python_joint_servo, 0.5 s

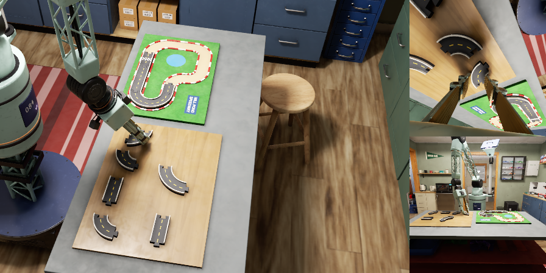R joints 27 38 139 100 27 8, 586 -120 44, 32 33 -89, -72 70 0, 44. Torso joints 155. Camera 903 -1192 1262, -6 67 -74, 99 14 5
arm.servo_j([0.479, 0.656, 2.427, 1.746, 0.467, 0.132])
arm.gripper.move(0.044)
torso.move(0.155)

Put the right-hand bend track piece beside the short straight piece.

arm.servo_j([0.462, 0.607, 2.400, 1.522, 0.468, 0.290])
arm.gripper.move(0.035)
